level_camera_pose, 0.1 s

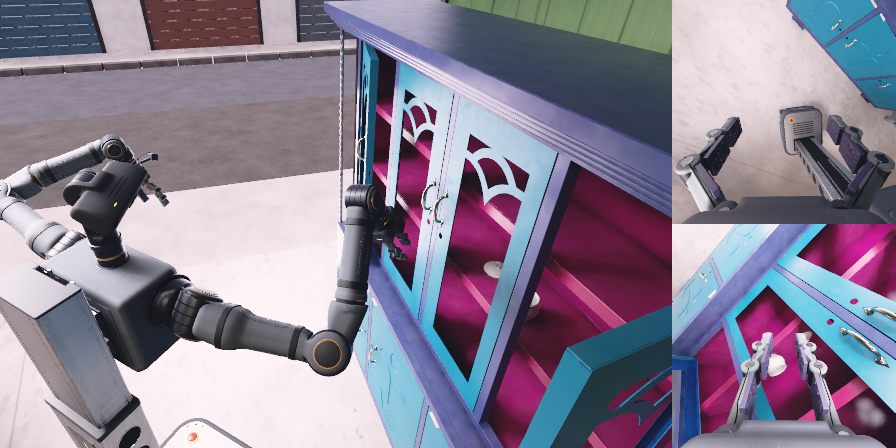R 170 641 836, 49 81 32, 28 -49 83, 30. L -609 726 1196, 30 95 12, 82 -19 -53, 106. Camera 1835, 0 56 83, 100 0 0
R542660459549581532528451583030 L348681549530595512582481447106

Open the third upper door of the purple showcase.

R549660470565570529507457590030 L348681549530595512582481446106
